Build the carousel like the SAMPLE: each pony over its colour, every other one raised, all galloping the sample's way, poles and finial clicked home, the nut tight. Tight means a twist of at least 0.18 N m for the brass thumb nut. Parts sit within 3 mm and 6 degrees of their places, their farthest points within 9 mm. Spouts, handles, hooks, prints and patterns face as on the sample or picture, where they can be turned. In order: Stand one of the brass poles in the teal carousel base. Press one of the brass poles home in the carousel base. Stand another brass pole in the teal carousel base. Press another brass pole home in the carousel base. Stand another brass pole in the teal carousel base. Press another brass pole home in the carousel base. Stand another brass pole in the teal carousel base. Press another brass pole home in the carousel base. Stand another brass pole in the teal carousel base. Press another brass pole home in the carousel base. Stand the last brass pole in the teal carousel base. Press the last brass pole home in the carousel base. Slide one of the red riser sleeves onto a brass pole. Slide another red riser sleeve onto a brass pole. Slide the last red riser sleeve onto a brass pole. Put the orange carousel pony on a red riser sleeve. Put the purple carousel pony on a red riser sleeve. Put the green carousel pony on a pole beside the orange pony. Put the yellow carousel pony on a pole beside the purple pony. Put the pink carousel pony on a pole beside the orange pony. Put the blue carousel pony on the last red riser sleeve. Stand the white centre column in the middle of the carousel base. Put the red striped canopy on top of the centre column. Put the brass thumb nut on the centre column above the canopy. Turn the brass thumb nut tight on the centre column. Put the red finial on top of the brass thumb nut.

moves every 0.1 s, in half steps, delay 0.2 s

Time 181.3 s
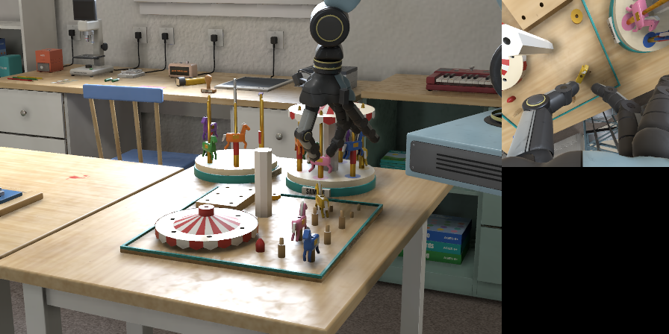C515 R540598677498599514583494555022t500476676i530624657m500521678r470623659e594429646

R493524510489530495500e469522536
R491518513491524496500
R491510513492516497500
R492506511494510498500
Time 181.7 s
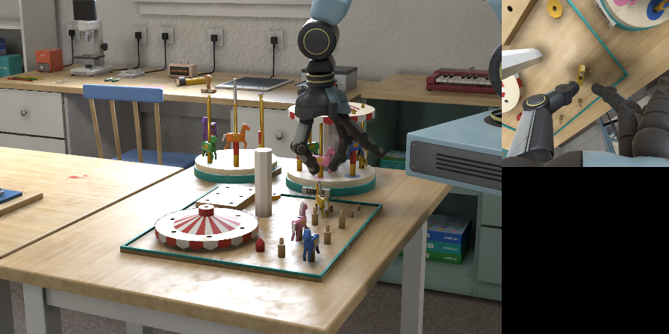C515 R540606678505600507594493533022t500476676i530624657m500521678r470622659e584434653

R494502508
R498500503
hold
hold
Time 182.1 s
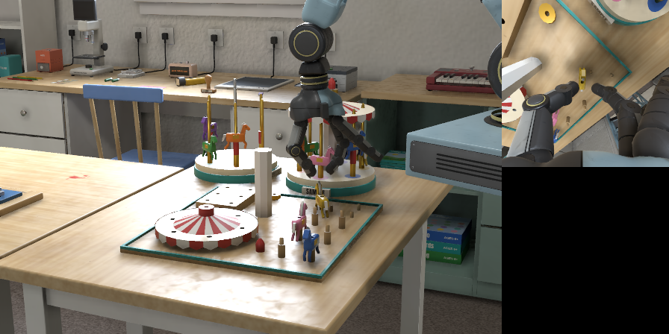C515 R538608680508600502597492524022t500476676i530624657m500521678r470622659e582436657

hold
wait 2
R498512503500502500500
R496528505
R496544505
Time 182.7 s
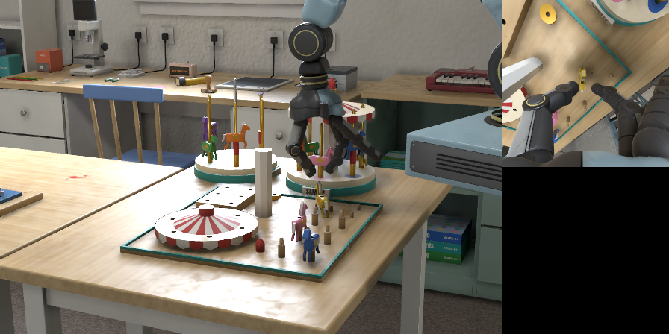C515 R538608680507600502597492525022t500476676i530624657m500521678r470622659e582436657

R499548502t500502500m500499500r500502498
R501540498t500505500m500496500
R501528498t500505500
Rt500505500m500496500
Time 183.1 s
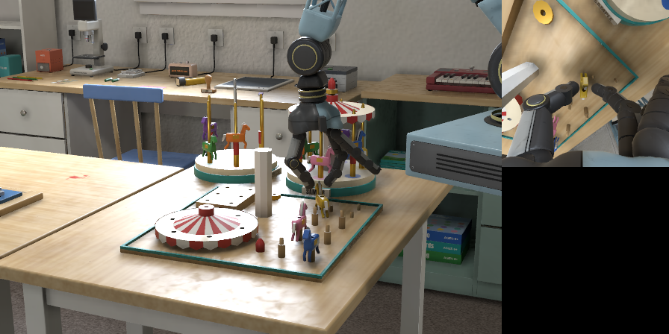C515 R537616681508600502597492524021t500477676i530624657m500521678r470622660e575441660

R500504500t500505500m500496500
Rt500505500m500496500
Rt500505500m500496500
R500496500t500501500m500499500
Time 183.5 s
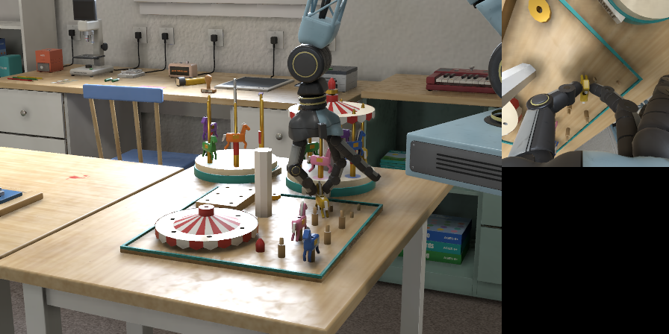C515 R537619681507600502597492524010t500483676i530624657m500516678r470621660e572443661

R502484501t500504498i500499501m500493497r500502498
R500466500t500508496i500495504m500486494r500498502
R500436500t500511495i500491508m500482492r500494505
R500412500r500492506e577454472
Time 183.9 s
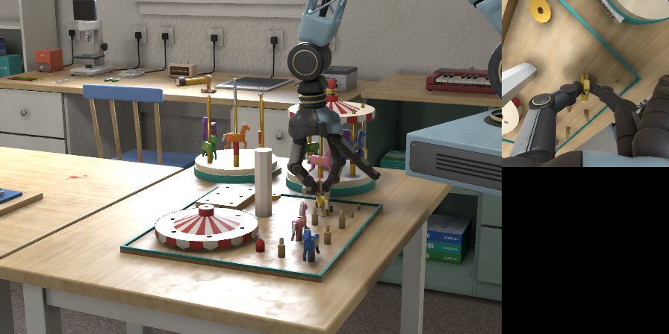C515 R537617681507600502597492524007t500485676i530624658m500515678r470621661e573442661

R500394500i500492506r500491506
R500390503i500492506r500493505
R500400503i500492505r500492505
R500414507498498499500i500492505r500492505
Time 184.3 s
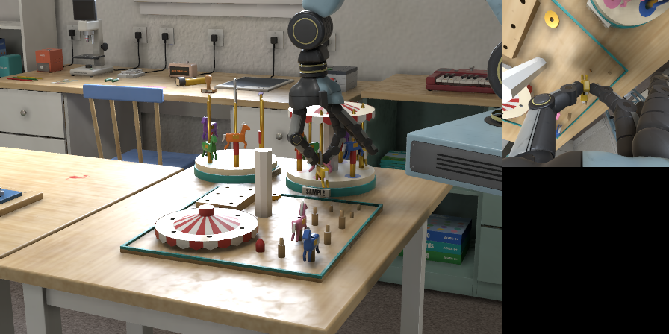C515 R537598681507600502597493524006t500485675i530614666m500514677r470611668e587434655

R496418526498490499500
R489414549498480499500i500494504r500495503
R482420569498472499500
R473432584500466500500
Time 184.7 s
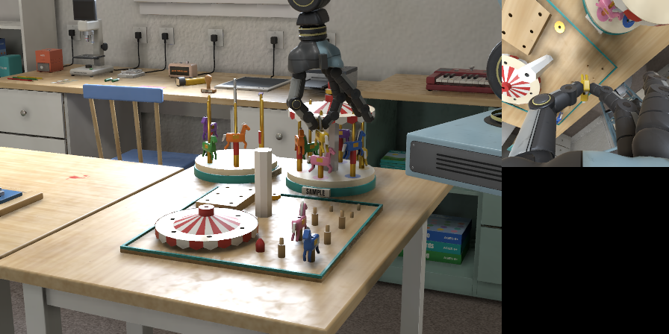C515 R537580684507600502596493528006t500485675i530606671m500514677r470603673e601427647

R467448592500460500500i500499500r500498501
R465458596500458500500i500501499
R463468599500458500500
R460472599500460500500i500498501r500499500
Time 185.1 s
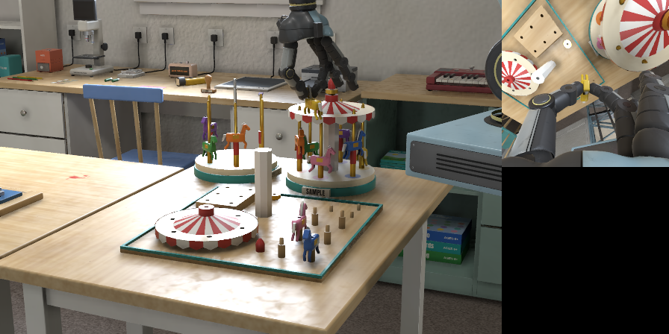C515 R532566701506600503586493551006t500485675i530601674m500514677r470601674e605427649

R460478599500460500500
R460482599502460501500r500498500
R457486600502458501500i500498501r500497501e474528563
R456490601502458501500r500496502
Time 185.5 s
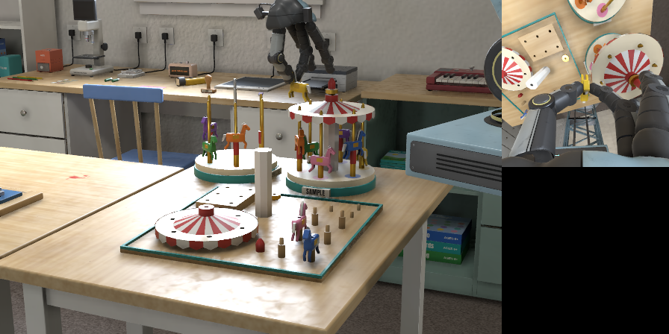C515 R523561721506600505567493574006t500485675i530600674m500514677r470599675e599430658

R456494601502460501500
R453498599502462501500
R450500600502462501500
R449504601502462501500
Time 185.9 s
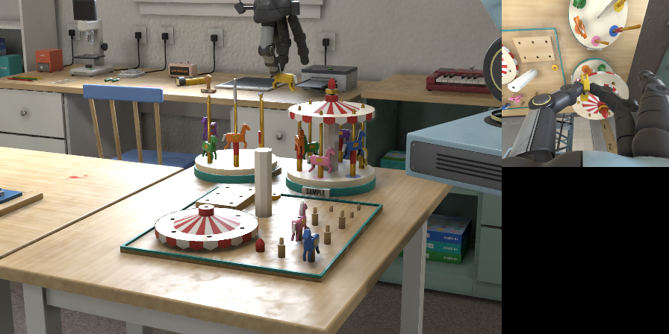C515 R514559742504600506543493590006t500485675i530599675m500514677r470595676e593437672

R447508600500462503500
R443512599500464503500
R440518600502468501500e461574581
R437524597502472501500
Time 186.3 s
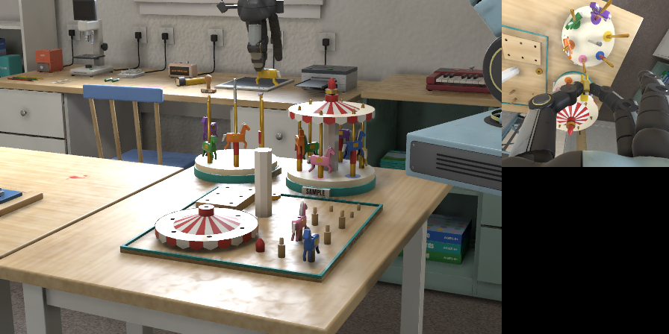C515 R503560762502600507517493598006t500485675i530599675m500514677r470595677e585448686

R438530581502480501500
R441532564502488501500
R455528539502494501500
R470520520
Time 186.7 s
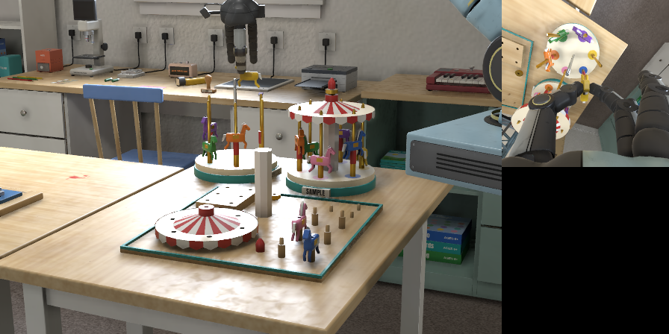C515 R491565781501600507499493600006t500485675i530599675m500514677r470595677e576464702

R485510507
hold
hold
hold
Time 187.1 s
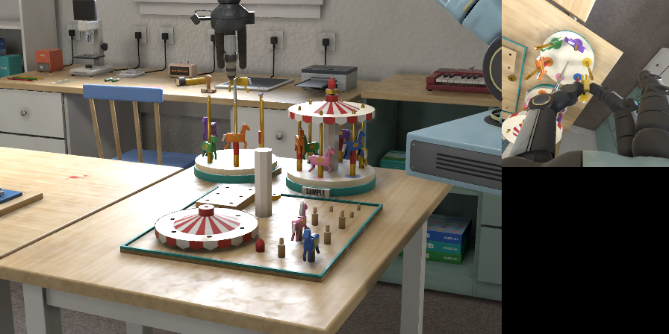C515 R485568785500600507498493600006t500485675i530599675m500514677r470595677e571473706

hold
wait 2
R495502511501500498500
R486504522501500496500
R483514527501500491500
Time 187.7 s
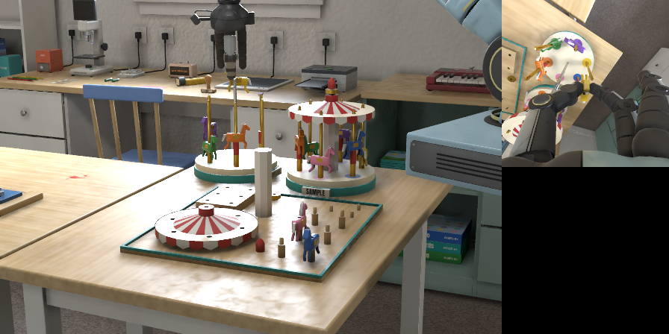C515 R485568785500600508498492600006t500485675i530599675m500514677r470595677e571473706

R486520522501498491500
R492522511
R496520505
R500516500
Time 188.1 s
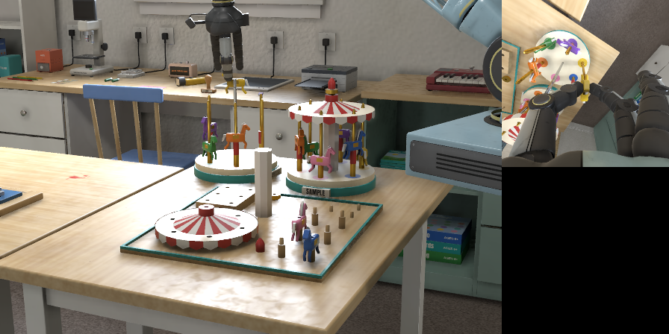C515 R483570789505600508497492600006t500485675i530599675m500514677r470595677e565481709

R501518498
R500520500
R500524500
R500542500
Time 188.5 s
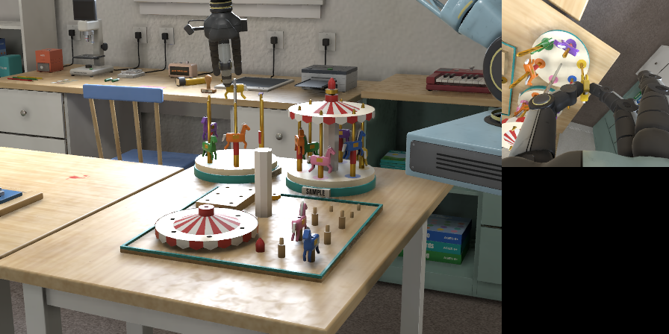C515 R482574790505599509497492600006t500485675i530599675m500514677r470595677e564483709

R501562498
R500576500
R500578500
R500576500
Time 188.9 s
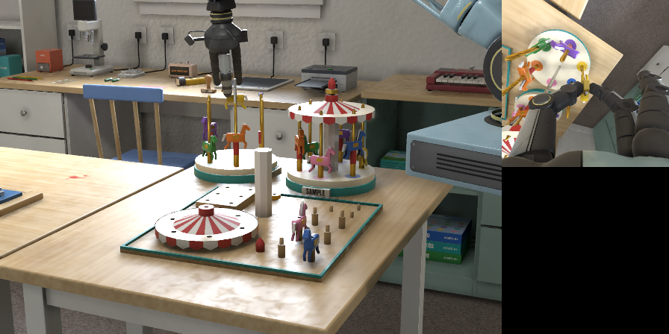C515 R482583790505599509497492600006t500485675i530599675m500514677r470595677e563486710

R500576500e495532516
R501568498
R503558500500500500500t500508497i500499500m500487495
R500536500t500503499m500496499
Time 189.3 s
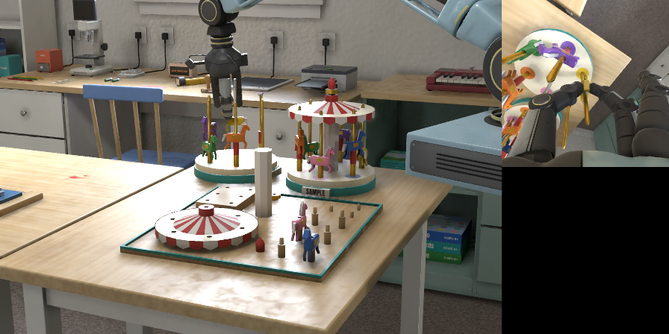C515 R482599790506599508497492600006t500485675i530599675m500514677r470595677e561492713

R500522500t500499500i500501500m500501500
R500508500i500501500
Rt500499500
Rt500499500m500500499
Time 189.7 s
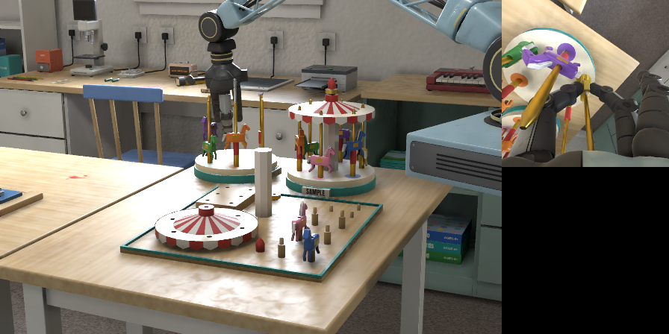C515 R482608790506599508497492600008t500485676i530599675m500516678r470595677e560496715

Rt500497500m500503500
Rt500495500m500505500
Rm500504500
Rt500496500i500512492m500502500r500515492
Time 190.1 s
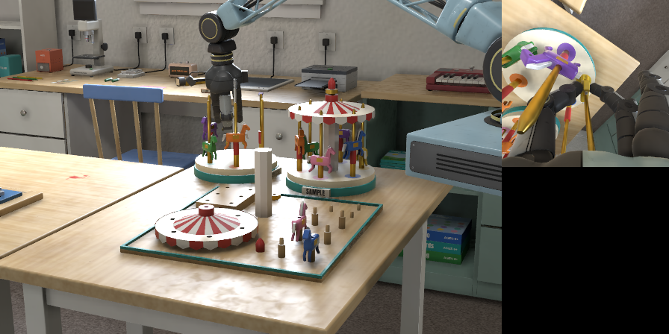C515 R482608790506599508497492600011t500483676i530599675m500517677r470595677e560496715

Ri500518488r500522487
R500496500i500519487r500522486
R500484500t500499500i500514489r500514490
R500464500i500509493r500510492
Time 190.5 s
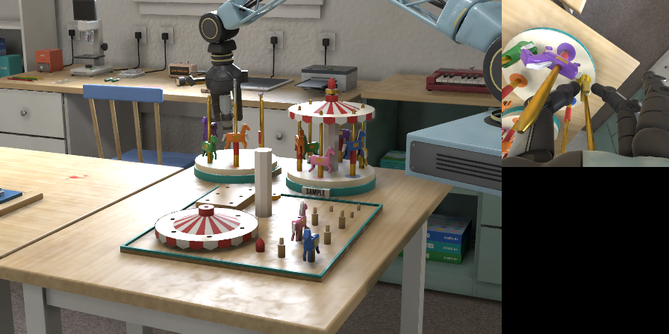C515 R482608790506599508497492600019t500478676i530608669m500520678r470606671e560496715

R500428500i500506495
R500398500r500504496
R500380500r500502498
R500380500t500499500m500501501
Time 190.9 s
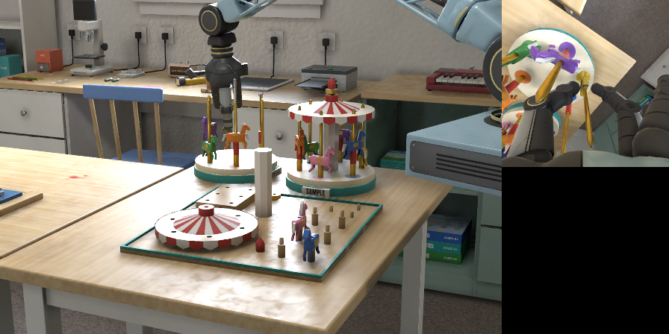C515 R482601790506599509497492600020t500478676i530624658m500520678r470622659e561493713

R499396502r500501499
R500414497m500501500
R500426480500496497500t500499500
R501430458500490497500e515454476
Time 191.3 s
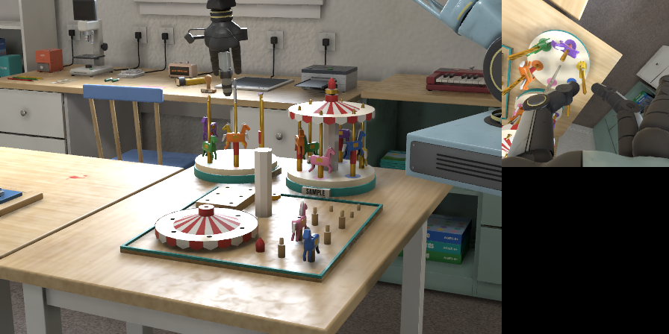C515 R482577790505599509497491600021t500477676i530624657m500521678r470624657e564484709

R506440428499480494500
R513456403499474494500
R516476386500470493500
R521488379500470493500
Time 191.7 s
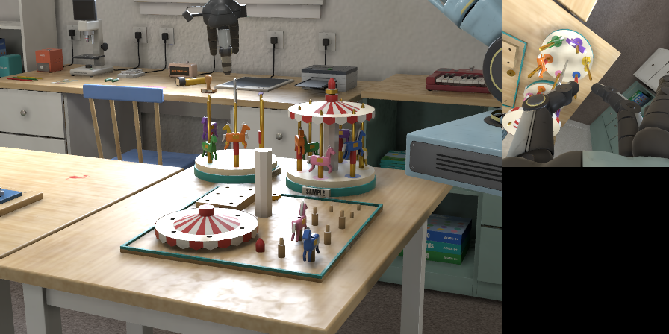C515 R483563782506599509490492599022t500476676i530624657m500522678r470624657e567474704

R524500382500470493500
R525506384500470493500
R524512382500470493500e530446445
R524516382500472493500e528450448
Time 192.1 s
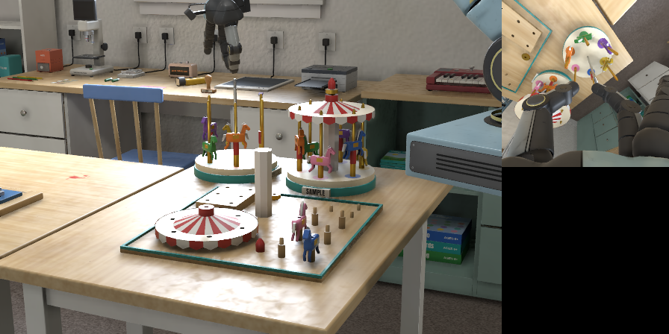C515 R487560759509599512468491594022t500476676i530624657m500522678r470624657e574457691

R528520384502472494500e526456447
R528522384502472494500e523460448
R527526381502472494500
R529528385502472494500
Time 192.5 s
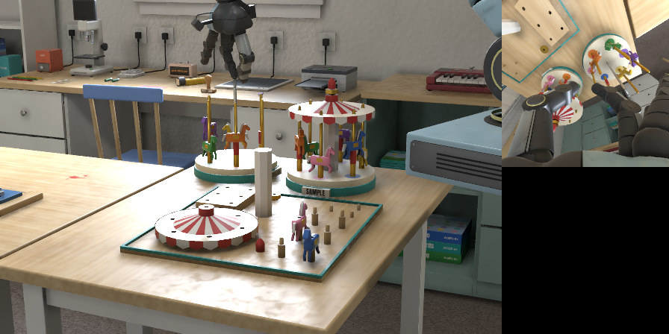C515 R492563735510598516449491586022t500476676i530624657m500522678r470624657e580446679

R529532385502472494500
R529532385502474494500
R531536386504474495500
R532538388504474495500
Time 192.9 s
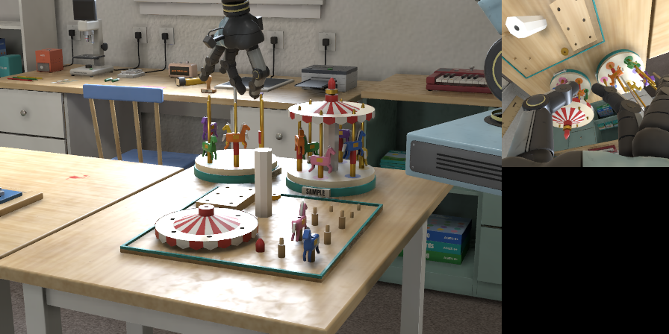C515 R498569711510597520432492573022t500476676i530624657m500522678r470624657e583439668

R534540386504474495500
R534542386502476497500
R535544387502478497500e499492467
R537546391502478497500
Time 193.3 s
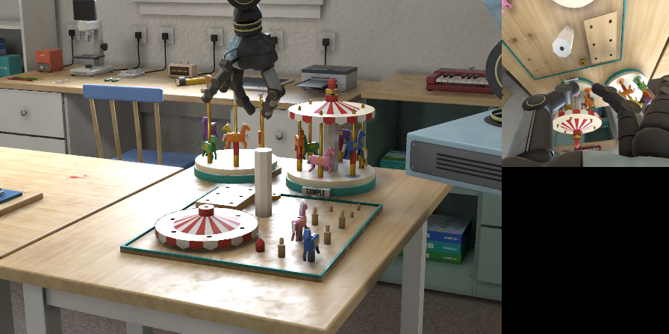C515 R505577688509596525420492559022t500476676i530624657m500522678r470624657e585435658

R539550392502478497500
R540554393502480497500
R542558395502484497500
R543562400502486497500
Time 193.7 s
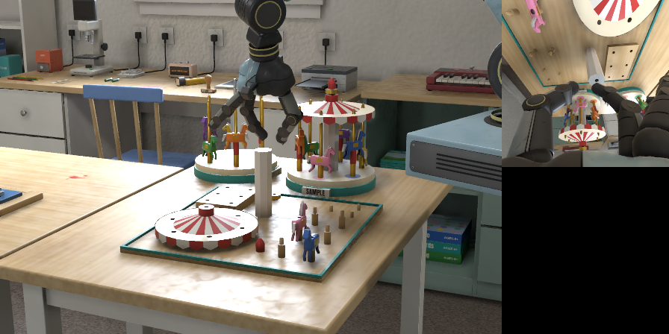C515 R512587665506595529411492545022t500476676i530624657m500522678r470624657e584434650

R544562413501490498500
R539556432500494500500
R531542458
R522528476
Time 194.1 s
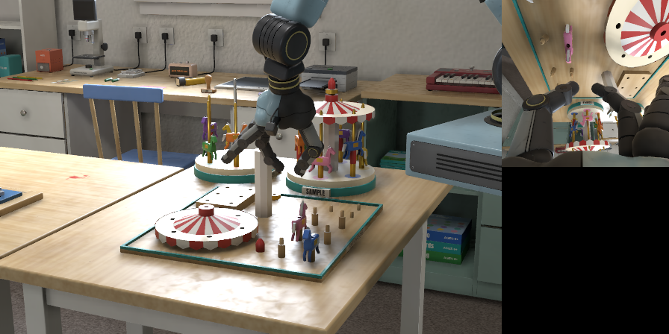C515 R521599645505595532407493536022t500476676i530624657m500522678r470624657e576436642

R510514490
hold
hold
hold
